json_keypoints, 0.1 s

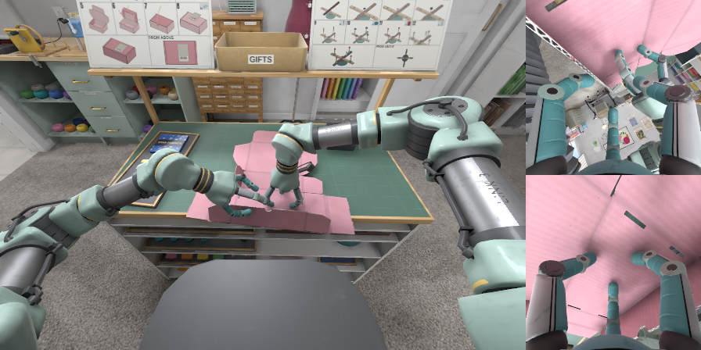R 496 -63 17, 0 2 -100, -100 7 0, 57, tips 0 -36 147, 32 19 146, -32 18 146. L 436 23 94, 13 -75 -65, 99 8 10, 65, tips 0 40 147, 36 -18 146, -34 -20 146. Base. Head 0 46. Camera 101 1 546, 69 0 -72, 0 -100 0
{"right": {"points": [496.3, -64.8, 137.5, 535.1, -65.4, 17.5, 457.8, -59.9, 17.5], "thumb": [0.0, -36.2, 146.7], "index": [32.0, 18.9, 145.9], "middle": [-32.0, 18.2, 146.4]}, "left": {"points": [420.7, 113.0, 171.6, 478.1, 26.3, 98.2, 394.1, 19.3, 89.7], "thumb": [0.0, 40.4, 146.5], "index": [36.5, -18.0, 146.5], "middle": [-34.3, -20.2, 146.3]}, "base": [0.0, 0.0, 0.000], "head": [0.001, 0.803]}

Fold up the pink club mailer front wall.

{"right": {"points": [494.7, -69.5, 117.8, 537.5, -66.0, -1.8, 454.1, -60.6, -2.3], "thumb": [0.0, -36.9, 147.1], "index": [40.0, 19.9, 150.9], "middle": [-31.5, 18.1, 146.7]}, "left": {"points": [396.3, 110.2, 172.0, 456.7, 26.3, 95.6, 365.1, 19.0, 87.0], "thumb": [0.0, 42.8, 146.5], "index": [43.2, -19.0, 146.4], "middle": [-36.9, -22.0, 146.3]}, "head": [0.002, 0.803]}
